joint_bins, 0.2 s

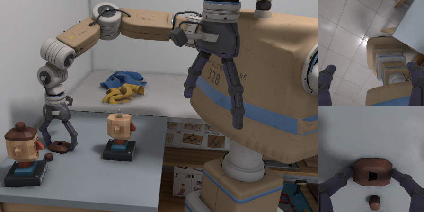R joints 101 26 -128 65 -61 22 -2, 489 -335 795, 0 0 -100, -70 72 1, 69, tips 0 -41 146, 0 45 146. L joints 146 24 -99 113 -84 50 -92, 297 179 1098, 0 0 -100, 0 -100 0, 126, tips 0 75 146, 0 -74 147. Torso joints 438. Base. Camera 623 589 1299, -44 -82 -37, -89 46 4

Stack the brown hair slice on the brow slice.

128 128 128 128 128 128 128 107 128 136 127 128 116 126 128 128 128 128 128 128 128 255 128 128 128 128 128 128 128 128 128 128
